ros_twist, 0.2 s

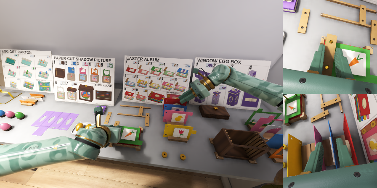R 487 -389 130, 25 67 -70, 86 -48 -16, 27. L 488 -26 78, 62 -35 -71, -49 -87 0, 21. Base. Head -22 39. Camera 178 -33 507, 72 -29 -63, -38 -93 0

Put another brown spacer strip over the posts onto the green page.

right_twist: {linear: {x: 0.000, y: 0.000, z: 0.000}, angular: {x: 0.00, y: 0.00, z: 0.00}}
right_gripper: {position: 0.027}
left_twist: {linear: {x: -0.002, y: 0.000, z: -0.045}, angular: {x: 0.00, y: 0.00, z: 0.00}}
left_gripper: {position: 0.000}
cmd_vel: {linear: {x: 0.000, y: 0.000}, angular: {z: 0.00}}
head: {pan: 0.00, tilt: 0.00}
